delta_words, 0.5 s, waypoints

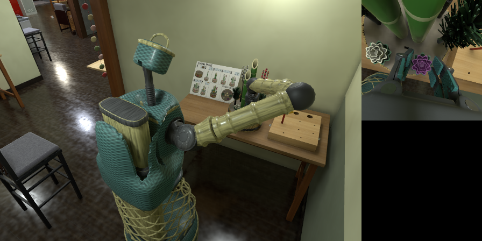R 462 893 1328, 16 95 28, 86 1 -50, 48. Base. Camera 1020, -2 59 80, 100 3 0

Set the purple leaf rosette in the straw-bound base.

R down 10 open 10 B500500500
